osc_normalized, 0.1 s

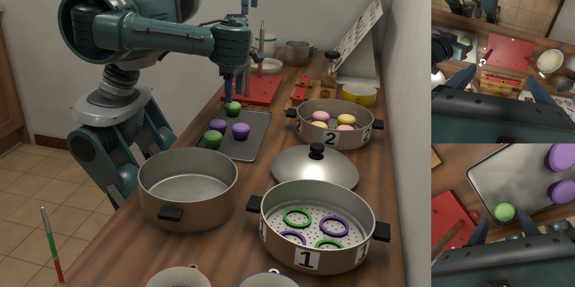R 289 94 74, 0 0 -100, -16 -99 0, 62. L 282 281 298, 0 0 -100, 0 100 0, 110. Base. Camera 601 -1021 552, -27 83 -49, 95 32 0

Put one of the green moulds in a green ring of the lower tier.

[-0.004, -0.008, -0.031, 0.013, 0.004, 0.000, -0.13, 0.000, 0.000, 0.000, 0.000, 0.000, 0.000, -1.00, 0.000, 0.000, 0.000]
